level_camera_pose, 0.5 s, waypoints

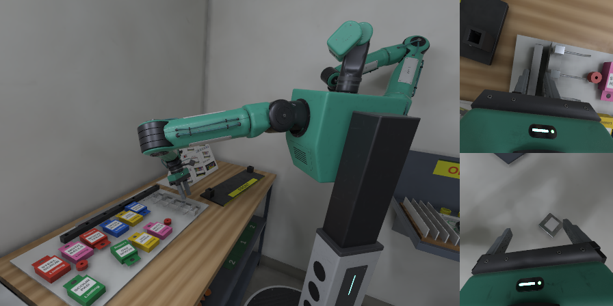R 612 57 1164, 69 58 44, -67 74 9, 110. L -168 542 936, 39 90 -18, -40 0 -91, 33. Base. Camera 608, 3 31 95, 100 -9 0
R653514541569558544433574509110 L458635484539590482460500409033 B500500500

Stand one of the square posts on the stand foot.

R653514541569557544433574509110 L457646485539590483459501409033
